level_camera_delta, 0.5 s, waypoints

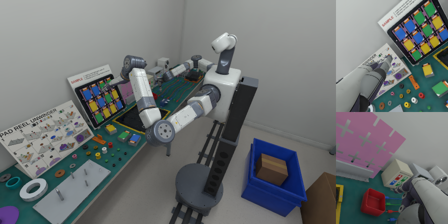R -53 651 1382, -12 97 22, -50 -25 83, 72, tips 15 -12 123, 16 105 124, 6 44 75, -10 40 66, -21 39 59. L -219 421 759, 0 100 0, 89 0 -45, 29, tips 55 -104 74, 27 -141 100, 4 -154 102, -18 -145 97, -40 -122 87. Base. Camera 854, 4 55 83, 100 -6 0

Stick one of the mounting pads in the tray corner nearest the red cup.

R552541502477571501499t500500500i500500500m500499500r500501500l500500500 L500500500500500500499t500500500i500498497m500500500r500500501l500498498
